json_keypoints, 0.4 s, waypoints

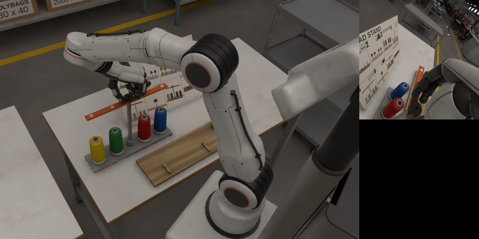R 570 -107 1059, -2 -3 -100, -42 -91 4, 35, tips 21 38 177, 34 95 178, 9 95 178, -14 57 94, -31 56 84. Base. Camera -16 523 1890, 34 -58 -74, -81 -58 8
{"arm": {"points": [573.3, -103.8, 1178.9, 582.1, -82.3, 1057.9, 558.6, -132.4, 1060.0], "thumb": [20.9, 38.2, 176.5], "index": [34.2, 94.9, 178.0], "middle": [8.8, 94.7, 177.6], "ring": [-14.1, 57.4, 93.5], "little": [-30.7, 55.6, 84.3]}, "base": [0.0, 0.0, 0.000]}

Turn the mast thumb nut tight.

{"arm": {"points": [568.5, -101.3, 1179.6, 562.3, -79.4, 1058.5, 577.7, -132.7, 1060.9], "thumb": [21.0, 38.7, 176.4], "middle": [8.8, 95.2, 177.6], "ring": [-14.2, 57.3, 93.7], "little": [-30.3, 55.6, 84.4]}, "base": [0.0, -0.2, 0.000]}
